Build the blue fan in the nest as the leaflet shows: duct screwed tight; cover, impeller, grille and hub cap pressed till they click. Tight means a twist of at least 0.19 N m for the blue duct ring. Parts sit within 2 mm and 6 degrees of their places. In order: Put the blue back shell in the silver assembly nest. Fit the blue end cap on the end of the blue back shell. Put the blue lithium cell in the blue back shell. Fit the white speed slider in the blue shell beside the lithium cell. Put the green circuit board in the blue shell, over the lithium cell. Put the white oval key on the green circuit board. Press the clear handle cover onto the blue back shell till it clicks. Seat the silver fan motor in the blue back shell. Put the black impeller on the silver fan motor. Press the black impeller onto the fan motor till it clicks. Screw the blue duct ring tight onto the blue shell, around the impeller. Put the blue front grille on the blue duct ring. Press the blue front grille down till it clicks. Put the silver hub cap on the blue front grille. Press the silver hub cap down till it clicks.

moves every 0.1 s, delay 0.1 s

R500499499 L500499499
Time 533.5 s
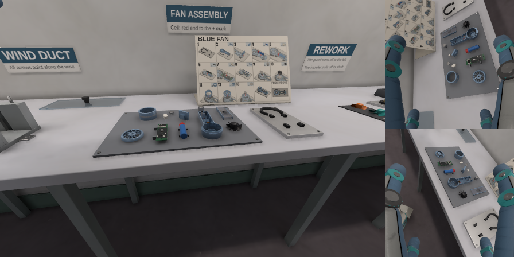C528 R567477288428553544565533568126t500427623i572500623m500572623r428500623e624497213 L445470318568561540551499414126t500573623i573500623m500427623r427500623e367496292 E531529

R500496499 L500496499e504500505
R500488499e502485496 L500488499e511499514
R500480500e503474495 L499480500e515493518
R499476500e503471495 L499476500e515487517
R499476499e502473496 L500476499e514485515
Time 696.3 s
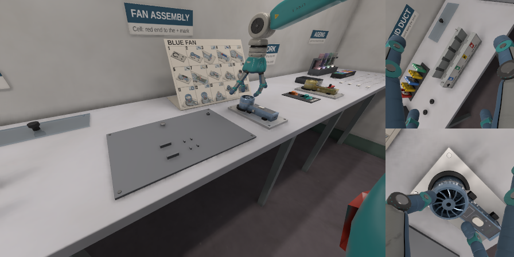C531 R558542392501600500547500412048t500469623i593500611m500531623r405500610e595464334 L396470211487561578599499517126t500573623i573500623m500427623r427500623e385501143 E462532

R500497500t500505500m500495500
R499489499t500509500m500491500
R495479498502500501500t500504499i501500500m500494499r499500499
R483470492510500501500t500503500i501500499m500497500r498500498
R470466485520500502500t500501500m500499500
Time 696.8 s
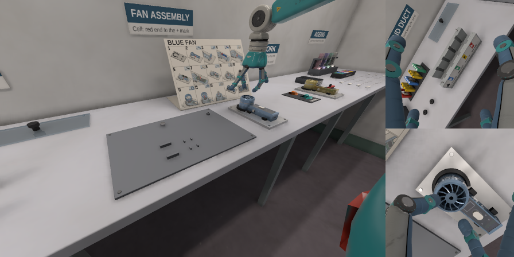C531 R555535390500600506547506412036t500475623i597500608m500524623r406500611e598460332 L396470211487562578599499517126t500573623i573500623m500427623r427500623e385501142 E462532

R460469481528500505500t500505499i499500501m500494498r498500498
R454477478531499508500t500503500i501500499m500497500
R448484475523498510500t500502499m500497499
R444489475512498510500t500504498i500500499m500494498r499500499e486501509
R442494476503498509500t500501500i502500498m500499500r497500497e476502515
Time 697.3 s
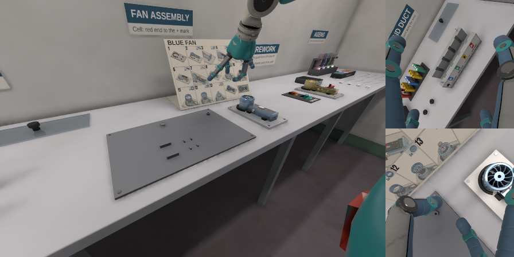C531 R529523380487587547544548424027t500479622i594500611m500520622r407500612e600456330 L396470211487561578599499517126t500573623i573500623m500427623r427500623e385501143 E462532

R443499476499498508500t500503499i501500499m500495498r498500498
R444504476497498507500t500503499i499500501m500496498r501500501
R444509477495498506500t500499501i504500497m500501501r496500497
R445514478491499502500t500501500i503500498m500498500r497500498
R447519479485499497500t500502500i499500500m500497500r500500499
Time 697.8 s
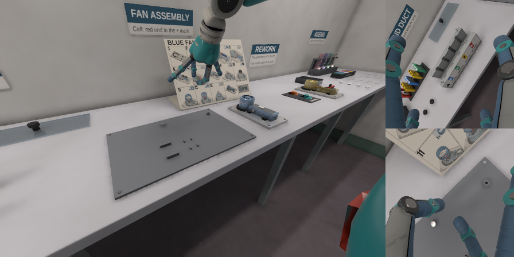C531 R498527368477589540541546422023t500481622i593500611m500517621r407500611e581462340 L396470211487561578598499517126t500573623i573500623m500427623r427500623e385501143 E462532

R451524482479499490500t500499501i503500497m500501501r497500497
R456529485474500485500m500504502
R463537486477500485500
R471543488484500488500
R484539493492500493500e462523493
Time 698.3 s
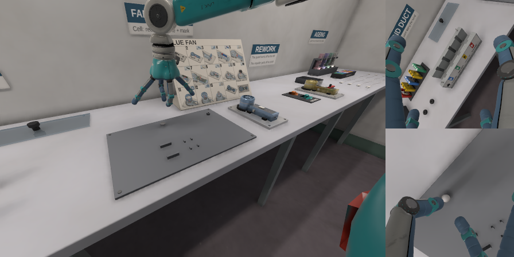C531 R477545359498600502547503412025t500480623i596500609m500519623r404500609e547475342 L396470211487562578598499517126t500573623i573500623m500427623r427500623e385501142 E462532

R494528497
R499514499500500500500
hold
hold
hold
hold
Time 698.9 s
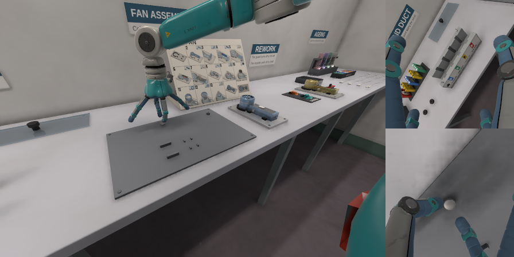C531 R475553359500600500547500412026t500480623i596500608m500520623r404500608e542479341 L396469211487561578599499517126t500573623i573500623m500427623r427500623e385501142 E462532

hold
R501506500
R502512500
R502512499
R500508499
hold
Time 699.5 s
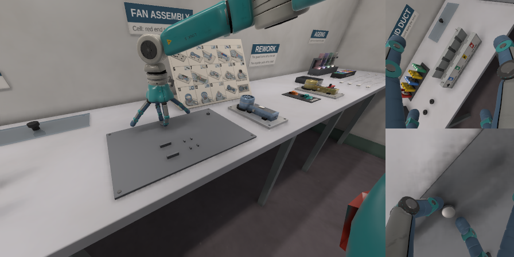C531 R475558359500600500547500412026t500480623i596500608m500520623r404500608e542481340 L396469211487562578599499517126t500573623i573500623m500427623r427500623e385501142 E462532

hold
hold
Rt500505500m500495500
hold
hold
Rt500505500m500495500
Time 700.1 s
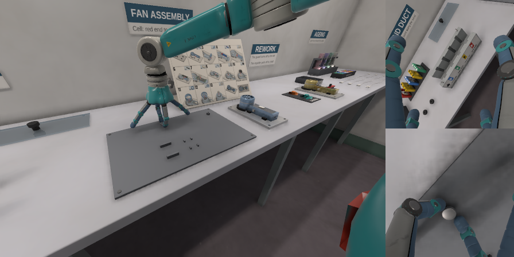C531 R475558359500600500547500412017t500485623i596500608m500516623r404500608e541481340 L396469211487561578599499517126t500573623i573500623m500427623r427500623e385501142 E462532

Rt500505500m500495500
Rm500495500
Rt500502498i499500501m500495497r501500501
Rt500505496i496500503m500490494r504500503
R501494500t500506496i495500504m500489494r505500504
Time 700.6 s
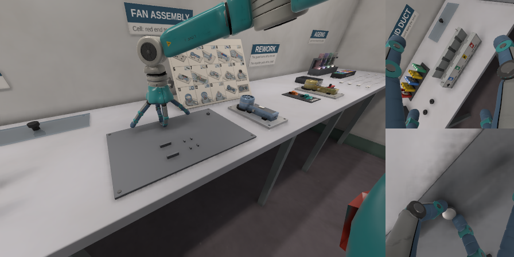C531 R475558359500600500547500412013t500486623i595500609m500513623r405500609e541481340 L396469211487562578599499517126t500573623i573500623m500427623r427500623e385501142 E462532

R502484500t500508496i495500504r505500504
R507469502502500502500i495500504r505500504
R516455505505500504500i495500504r505500504
R526451509512500509500t500507497i494500504r506500504
R534457512520500514500i494500504r506500504
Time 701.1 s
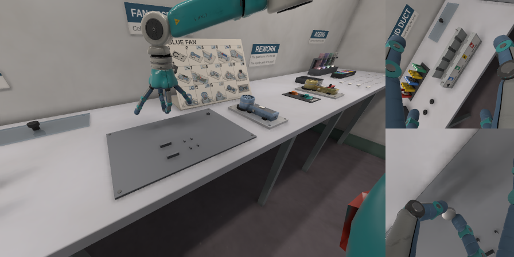C531 R480544360496600506547507412012t500487623i589500614m500513623r411500614e548474342 L396469211487562578599498517126t500573623i573500623m500427623r427500623e385501142 E462532

R540463513524500516500i494500504r506500504
R547469515523500513500i494500503r506500503
R552474518520501507500i494500503r506500503
R556480521513501500500i494500503r506500503
R557485523506501495500
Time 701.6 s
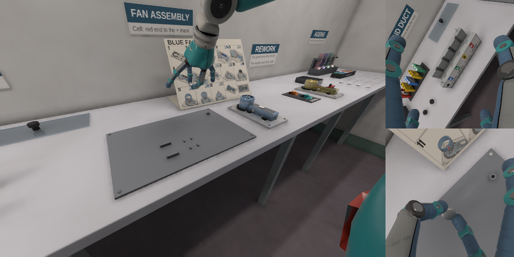C531 R503527370477587544541550423012t500487623i580500619m500513623r420500619e582461339 L396469211487561578599498517126t500573623i573500623m500427623r427500623e385501143 E462532

R558491524503502493500i496500502r504500502e534485482
R559496524501503492500
R559501525498502492500
R558508524492502491500
R554513524480501490500
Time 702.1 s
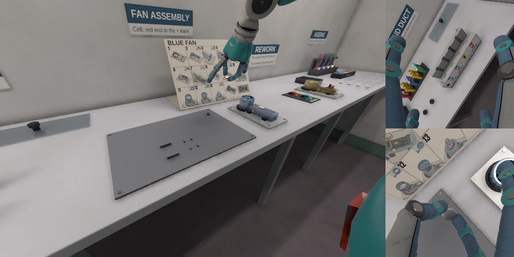C531 R538526384492590543545542421012t500487623i576500621m500513623r424500621e603455328 L396470211487561578599499517126t500573623i573500623m500427623r427500623e385502143 E462532

R547518523470501490500
R538525520469500493500
R531530515474500496500
R520528508485500498500
R510521503
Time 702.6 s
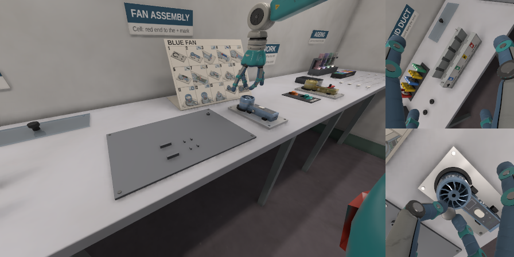C531 R558540392502600498547497412012t500487623i576500621m500513623r424500622e594463335 L396470211487562578599499517126t500573623i573500623m500427623r427500623e385502142 E462532

R504511501
hold
hold
hold
R500500500
R499502500
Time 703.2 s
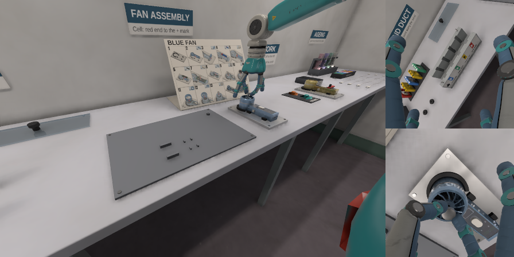C531 R558543392502600498547497412012t500487623i576500621m500513623r424500622e593465335 L396470211487561578599499517126t500573623i573500623m500427623r427500623e385502143 E462532

R499503500
hold
hold
hold
R500500499501500501500
R500502499
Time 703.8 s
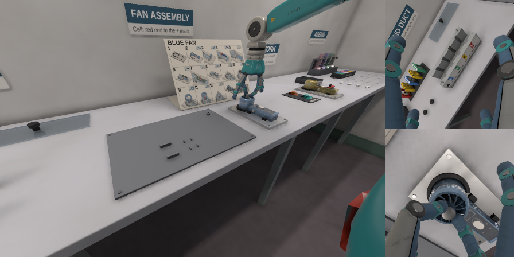C531 R558545392501600499547498412012t500487623i576500621m500513623r424500622e593465335 L396470211487562578599499517126t500573623i573500623m500427623r427500623e385502143 E462532

R501501499501500500500
R501500500
hold
hold
hold
Rt500504498m500495498
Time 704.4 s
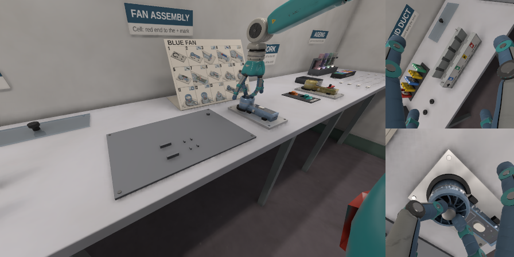C531 R558545392502600499547499412012t500487623i576500621m500513623r424500622e593466335 L396470211487561578599499517126t500573623i573500623m500427623r427500623e385502143 E462532

Rt500501500m500499500
Rt500498500m500501500
Rt500497500m500503500
Rt500496500m500504500
Rt500496500
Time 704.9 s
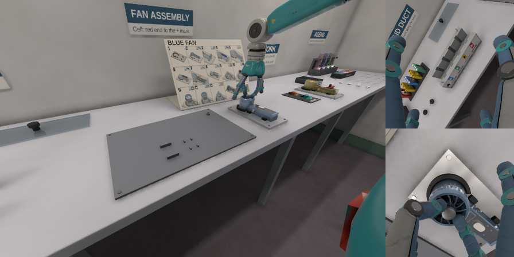C531 R558545392502600499547499412018t500485623i576500621m500516623r424500622e593466335 L396470211487561578599499517126t500573623i573500623m500427623r427500623e385502143 E462532

Rm500503500
hold
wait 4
R500498499
R500496499
R500494500i504500498r496500498
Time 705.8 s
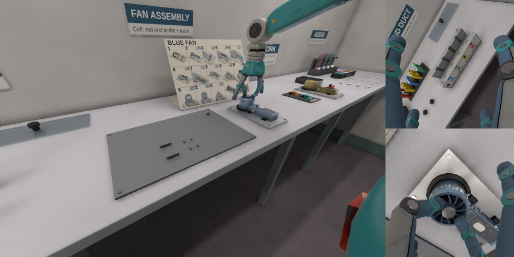C531 R558545392502600499547499412023t500482623i576500621m500518623r424500622e594465335 L396470211487561578599499517126t500573623i573500623m500427623r427500623e385502143 E462532

R500493500i512500494r488500494
R501494500i514500492r486500492
Ri513500492r487500492
Ri510500493r490500493
Ri508500494r492500494
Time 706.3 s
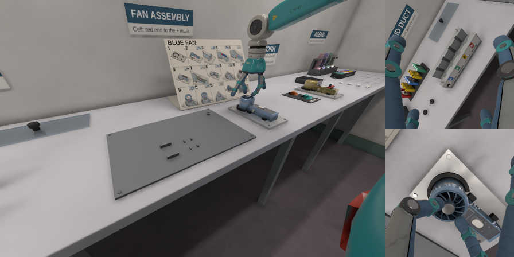C531 R558543392502600499547499412023t500482623i591500613m500518623r409500613e594465335 L396470211487561578599499517126t500573623i573500623m500427623r427500623e385502143 E462532

hold
R500499499t500505500m500495500
R499498498501500501500
Rt500505500i501500499m500495500r499500499
R500499499500500501500t500505500m500494500
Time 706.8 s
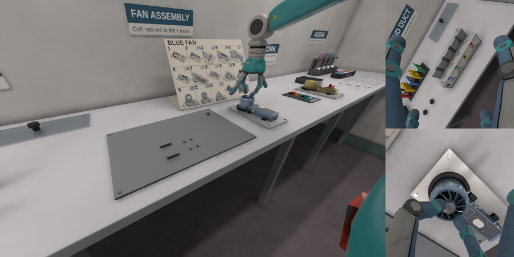C531 R558543392501600500547500412015t500486623i596500609m500515623r404500609e595464334 L396470211487561578599499517126t500573623i573500623m500427623r427500623e385502143 E462532

Rt500505500m500494500
Rt500505500m500494500
Rt500505500m500494500
R500499499t500505500m500494500
R500501499t500505500m500494499
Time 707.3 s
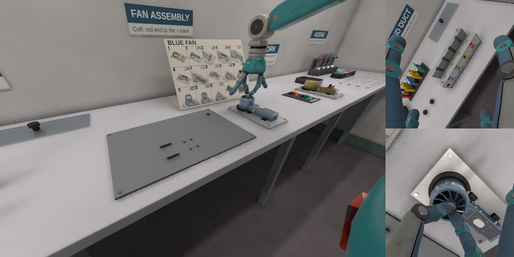C531 R558543392500600500547500412001t500493623i595500610m500507624r405500610e595465335 L396470211487561578599499517126t500573623i573500623m500427623r427500623e385502143 E462532

R500504500t500502499i501500499m500495498
R501505500t500506496i499500501m500490494r501500500
R501507500t500508495i496500503m500487493r504500503
R500510500i494500505r506500505
R500511501i494500505r505500504
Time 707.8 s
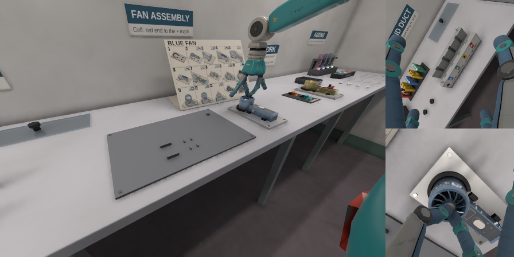C531 R558544392500600500547500412000t500496622i592500612m500505623r410500614e594465335 L396470211487561578599498517126t500573623i573500623m500427623r427500623e385502143 E462532

R500513501i495500504r504500503
R500515501i495500504
R500515501
Rr502500501
hold
hold
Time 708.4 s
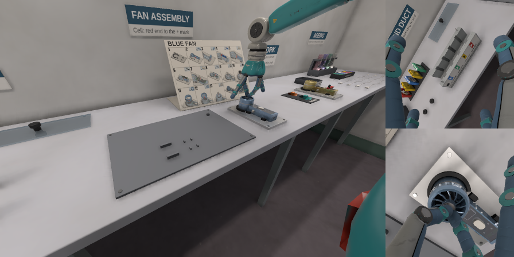C531 R558545392500600501547501412000t500496622i586500617m500504623r415500618e594466336 L396470211487561578599498517126t500573623i573500623m500427623r427500623e385502143 E462532

R500500501t500504498m500492496r499500499
R500485501t500491501i505500497m500506500r494500496e502490498
R500469498501500500500t500478501i505500496m500522501r490500493e507483495
R500458492504500500500t500478500i510500492m500527500r491500493e514477489
R501457487510500501500t500480500
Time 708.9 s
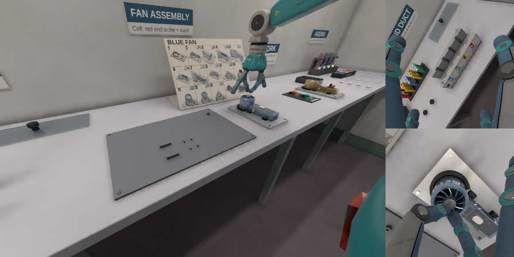C531 R558536391500600501547501412016t500483624i588500615m500513623r409500613e598459332 L396470211487562578598499517126t500573623i573500623m500427623r427500623e385501142 E462532

R501460484516500501500i508500493r497500497
R501462477521500501500i503500497r497500497
R501465470524500501500i502500498r495500495
R501472465522499501500i503500497r494500495
R501480464517499501500i503500497
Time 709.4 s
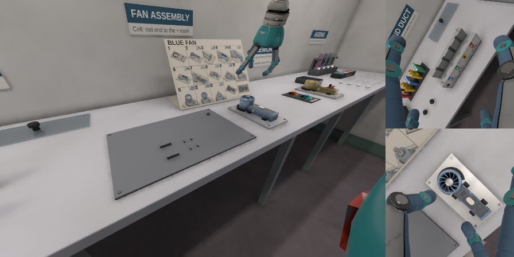C531 R558516380499593536547532418049t500468623i593500611m500531623r408500612e615448315 L396470211487561578599499517126t500573623i573500623m500427623r427500623e385501143 E462532

R500488471510500501500i503500497r497500497
R500494480504500500500i503500497
R500498490r499500499
R500500497500500500500r498500498
Rr498500498
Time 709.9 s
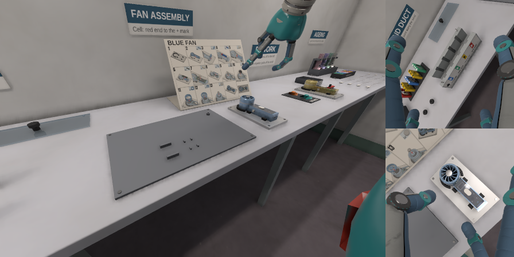C531 R558512369499588548547543423050t500468623i593500611m500532623r406500611e620446309 L396470211487561578599499517126t500573623i573500623m500427623r427500623e385501143 E462532

Rr497500497
hold
hold
hold
hold
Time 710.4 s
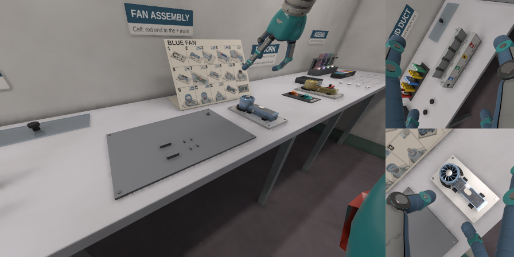C531 R558512369499588548547543423050t500468623i593500611m500532623r406500611e620446309 L396470211487561578599499517126t500573623i573500623m500427623r427500623e385502143 E462532

hold
hold
hold
hold
hold
